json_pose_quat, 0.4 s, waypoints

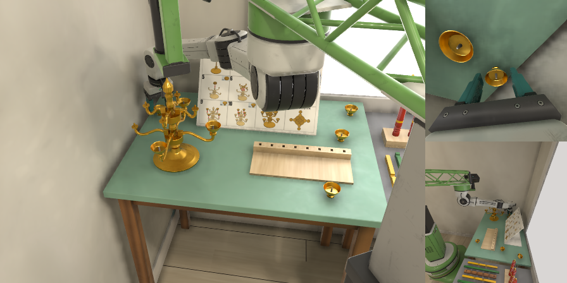R 997 155 31, 20 5 -98, -25 97 0, 61. Base. Camera -251 315 765, 78 -23 -59, -31 -95 -4
{"arm": {"position": [0.997, 0.155, 0.031], "rotation": [0.104, -0.127, 0.986, 0.011], "gripper": 0.061}, "base": [0.000, 0.000, 0.000]}

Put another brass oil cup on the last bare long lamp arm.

{"arm": {"position": [0.998, 0.155, 0.031], "gripper": 0.021}}
